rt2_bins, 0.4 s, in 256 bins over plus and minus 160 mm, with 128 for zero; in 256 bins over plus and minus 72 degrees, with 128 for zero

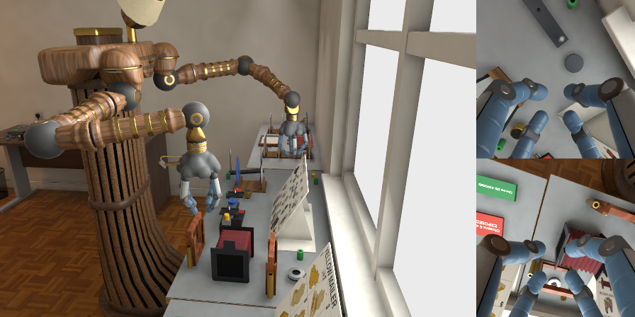R 458 -581 321, 0 0 -100, 46 89 0, 44, tips 0 -32 179, 32 0 179, 0 32 179, -32 0 179. L 741 214 228, 4 9 -99, 99 15 6, 37, tips 0 29 179, 28 0 179, 0 -28 179, -28 0 179. Base. Camera 728 -1551 835, -14 93 -34, 99 14 -2

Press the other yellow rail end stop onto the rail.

0 128 128 128 128 128 128 197 128 128 128 128 128 128 128 128 128 128 128 128 165 191 112 128 125 145 207 128 128 128 128 128 128 128 128 128 128 128 128 128 128 128
